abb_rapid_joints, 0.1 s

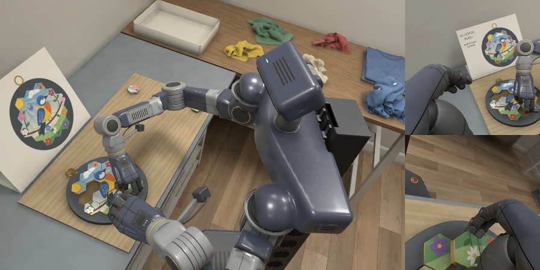R joints 29 68 -76 75 102 -92 -81, 443 -65 65, -1 -1 -100, -58 81 0, 44, tips 15 14 124, 23 73 126, 7 73 125, -10 42 57, -22 41 52. L joints 62 76 -23 108 105 -102 29, 377 217 385, -2 -50 -87, -89 41 -21, 96, tips 15 12 123, 21 -106 124, 4 -106 125, -13 -107 122, -28 -104 102. Torso joints 528. Base. Camera 345 646 1122, -11 -67 -73, -99 2 13
T_ROB_R: MoveAbsJ [29.1,67.7,-76.5,75.2,101.7,-91.6,-80.6], vmax, fine, tool0;
T_ROB_R: g_MoveTo 44.2;
T_ROB_R: Set_thumb [14.9,14.0,124.4];
T_ROB_R: Set_index [23.5,73.2,125.5];
T_ROB_R: Set_middle [6.7,73.2,125.4];
T_ROB_R: Set_ring [-9.6,41.8,57.3];
T_ROB_R: Set_little [-21.7,40.8,52.0];
T_ROB_L: MoveAbsJ [62.2,75.9,-23.2,107.5,105.2,-101.9,28.6], vmax, fine, tool0;
T_ROB_L: g_MoveTo 96.0;
T_ROB_L: Set_thumb [15.1,12.0,123.1];
T_ROB_L: Set_index [21.1,-105.7,124.2];
T_ROB_L: Set_middle [4.0,-106.2,125.3];
T_ROB_L: Set_ring [-12.5,-106.9,121.5];
T_ROB_L: Set_little [-28.1,-104.4,102.2];
Set_torso [528.3];
Set_base [0.0,0.0,0.0];

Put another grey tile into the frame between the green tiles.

T_ROB_R: MoveAbsJ [25.8,67.2,-76.2,73.1,101.0,-90.9,-81.8], vmax, fine, tool0;
T_ROB_R: g_MoveTo 29.4;
T_ROB_R: Set_thumb [15.9,21.9,123.4];
T_ROB_R: Set_index [23.4,69.6,124.7];
T_ROB_R: Set_middle [6.6,70.4,124.7];
T_ROB_R: Set_ring [-9.6,41.5,57.8];
T_ROB_R: Set_little [-21.2,40.5,52.3];
T_ROB_L: MoveAbsJ [62.2,75.8,-23.3,107.6,105.2,-101.9,28.6], vmax, fine, tool0;
Set_base [-0.1,0.0,0.0];
